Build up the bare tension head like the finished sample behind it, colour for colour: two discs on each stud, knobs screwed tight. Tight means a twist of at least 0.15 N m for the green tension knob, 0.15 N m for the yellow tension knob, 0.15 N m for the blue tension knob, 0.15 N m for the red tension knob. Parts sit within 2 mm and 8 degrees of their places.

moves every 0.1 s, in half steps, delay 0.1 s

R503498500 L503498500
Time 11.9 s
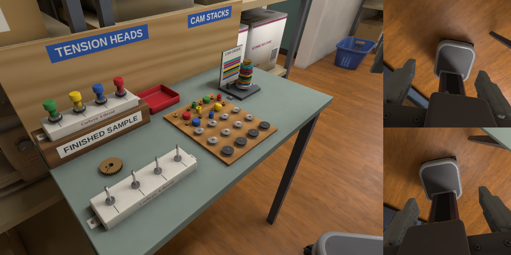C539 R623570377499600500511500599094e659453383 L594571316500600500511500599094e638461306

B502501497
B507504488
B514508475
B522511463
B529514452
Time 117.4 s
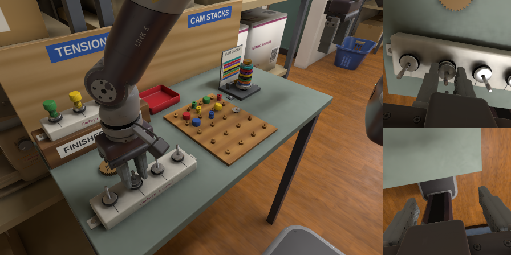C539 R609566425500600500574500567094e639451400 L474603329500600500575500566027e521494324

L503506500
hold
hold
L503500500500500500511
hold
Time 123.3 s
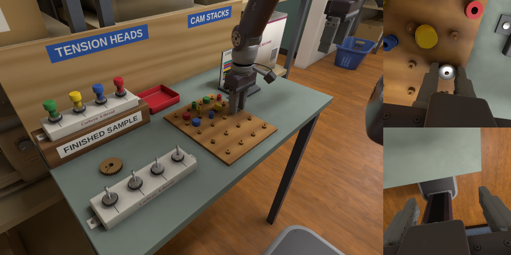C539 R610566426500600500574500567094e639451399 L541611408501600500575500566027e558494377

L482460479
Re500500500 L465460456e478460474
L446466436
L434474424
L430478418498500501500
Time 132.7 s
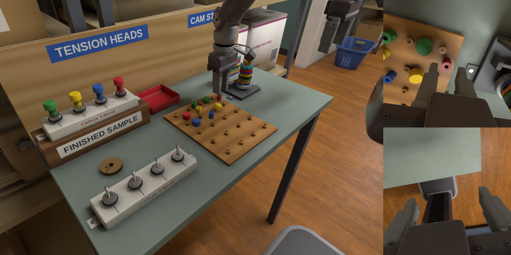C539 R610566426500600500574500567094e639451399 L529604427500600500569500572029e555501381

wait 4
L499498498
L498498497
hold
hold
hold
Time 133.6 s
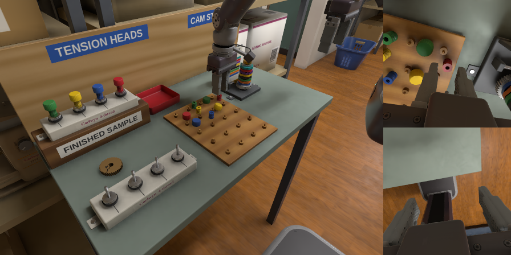C539 R610566426500600500574500567094e639451399 L529605426500600500569500572029e554501381

L502512499
L502524499
L502528499
L500522497
L500512497
L500506497
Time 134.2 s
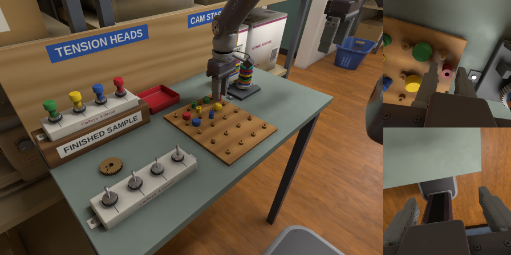C539 R610566426500600500574500567094e639451399 L529610426500600499569500572029e554505382

L502502499
hold
hold
L500498497500500500484
hold
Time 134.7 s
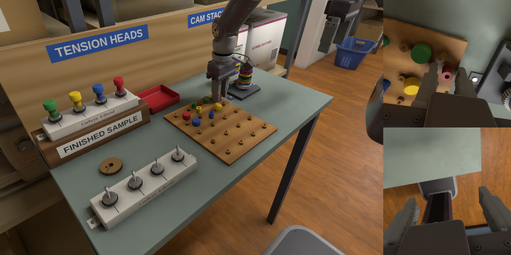C539 R610566426500600500574500567094e639451399 L529611426500600500569500572029e554506382

hold
hold
L502496499500500500494
L502484499
L500468497
L494450485
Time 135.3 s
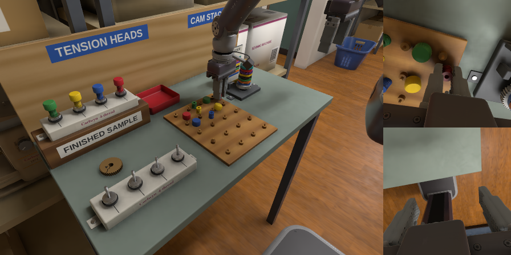C539 R610566426500600500574500567094e639451399 L529609426500600499569500572016e554505382

L488442467
L476450436500502500500
L464466410500504500500
L457478397499504498500
L456482393499504498500
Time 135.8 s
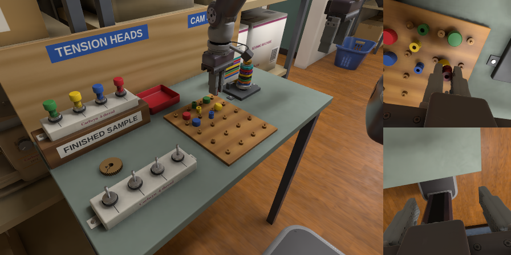C539 R610566426500600500574500567094e639451399 L523598412500600501570500571016e551491374

L456484393
L458484395498502501500
L458484395498504501500
L458482395
L456482393497504500500
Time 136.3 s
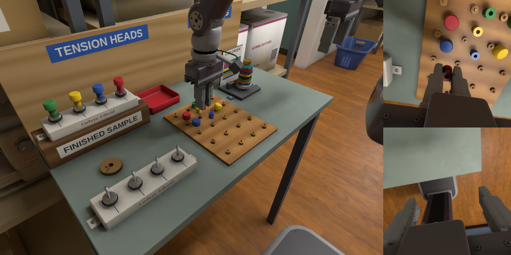C539 R610566426500600500574500567094e639451399 L512594385500600501573499569016e544482359

L456484393
L456486393498504501500
L457488397
L463492408498502501500
L470496425497502500500
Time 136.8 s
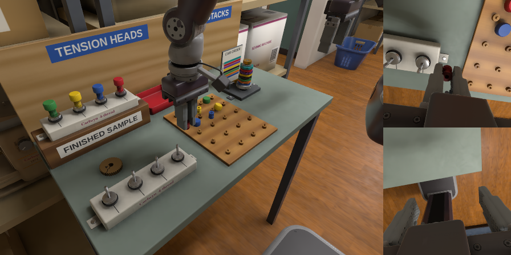C539 R609566426500600500574500567094e639451399 L500591359500600501574500567015e538477343

L479504448
L488508467
L495506484
hold
L502498499
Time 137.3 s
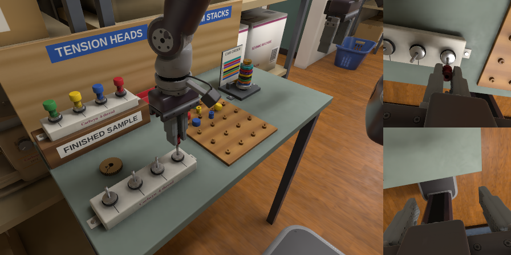C539 R609566426500600500574500567094e639451399 L496592349500600500575500566015e534478336

hold
hold
hold
L503498500
hold
hold
L503498500
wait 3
L503500500
L503504500
L503506500
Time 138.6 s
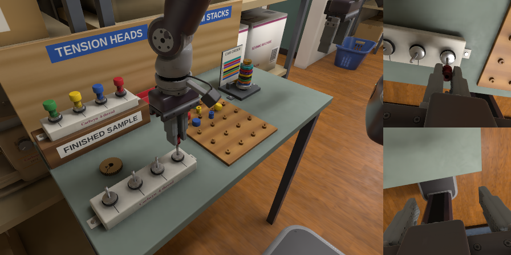C539 R609566426500600500574500567094e639451399 L496592349500600499575500566015e534478336

L503508500
L502510499
L502510499
L502508499
L503508500
